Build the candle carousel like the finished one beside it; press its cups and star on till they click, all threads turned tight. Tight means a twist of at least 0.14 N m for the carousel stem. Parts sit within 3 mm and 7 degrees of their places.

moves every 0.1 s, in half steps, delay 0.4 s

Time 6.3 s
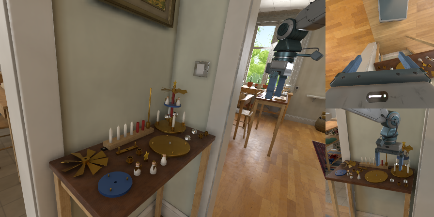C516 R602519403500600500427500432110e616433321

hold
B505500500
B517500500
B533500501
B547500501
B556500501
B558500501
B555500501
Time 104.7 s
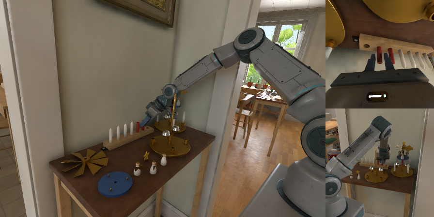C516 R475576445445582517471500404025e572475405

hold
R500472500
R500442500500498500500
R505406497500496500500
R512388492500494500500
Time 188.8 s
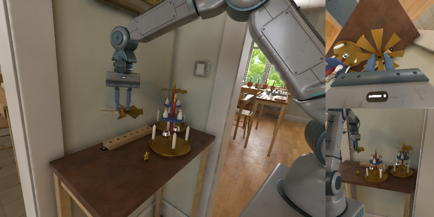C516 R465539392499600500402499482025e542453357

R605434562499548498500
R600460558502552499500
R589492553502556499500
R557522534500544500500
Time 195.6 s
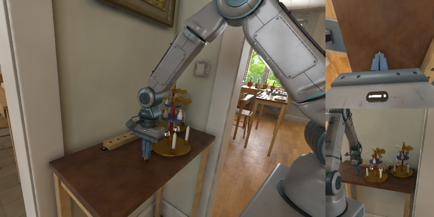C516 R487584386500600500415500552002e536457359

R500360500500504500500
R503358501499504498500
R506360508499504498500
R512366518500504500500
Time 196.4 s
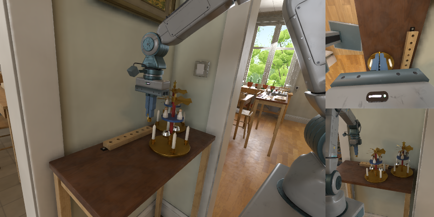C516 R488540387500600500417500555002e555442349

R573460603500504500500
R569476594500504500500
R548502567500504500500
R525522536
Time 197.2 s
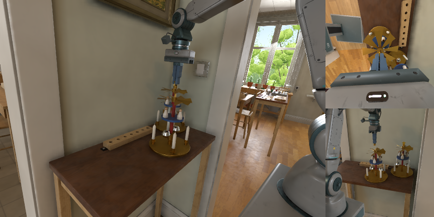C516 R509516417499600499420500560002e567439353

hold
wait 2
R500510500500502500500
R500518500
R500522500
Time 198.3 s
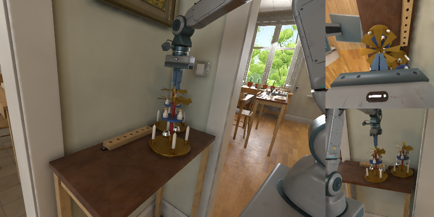C516 R510522418500600500421500561002e566439354

R500512500
R500522500
R500524500
R500520500
R500510500
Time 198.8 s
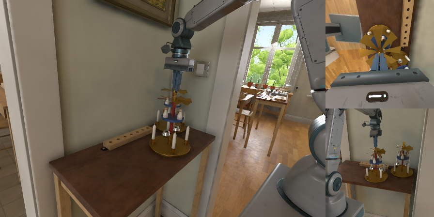C516 R510524418500600500421500561002e566440355

R500500500
R500498500
hold
hold
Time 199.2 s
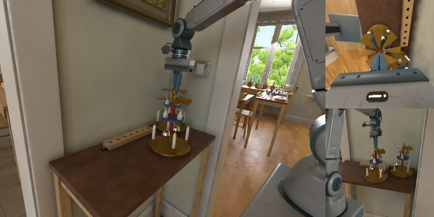C516 R510524418499600501421499561002e565440355

R500496500500500500516
hold
hold
hold
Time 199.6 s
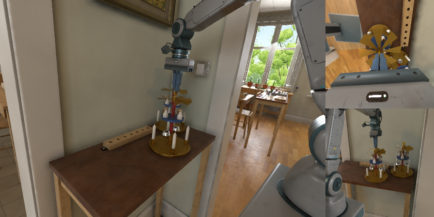C516 R510524418500600500421500561002e566440355

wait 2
R500468500
R503432498
R519402485
R540402470500500500532
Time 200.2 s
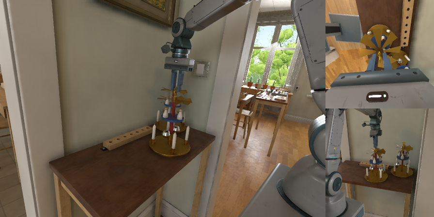C516 R510524418500600500421500561018e566440355

R565448450
R581504438
R569532445
R547526466
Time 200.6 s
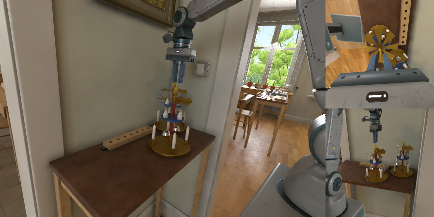C516 R511515418500600500421500561018e569438352

R521514485
hold
hold
R500500500
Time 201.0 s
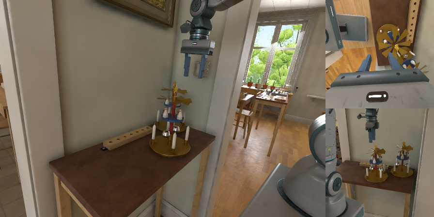C516 R525508407499600500421499561050e582433341

hold
hold
hold
hold
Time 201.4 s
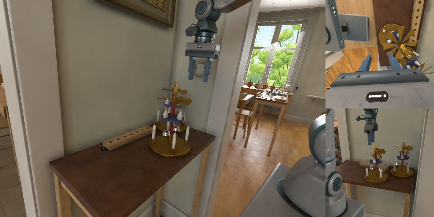C516 R528510405500600500421500561050e584433339

hold
hold
hold
hold
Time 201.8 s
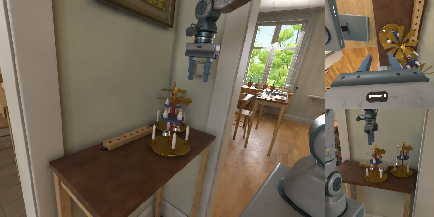C516 R528510405500600500421500561050e584433339

hold
hold
hold
hold
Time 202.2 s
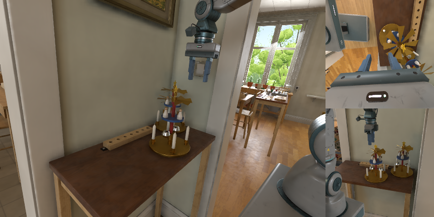C516 R528510405500600500421500561050e584433339

done
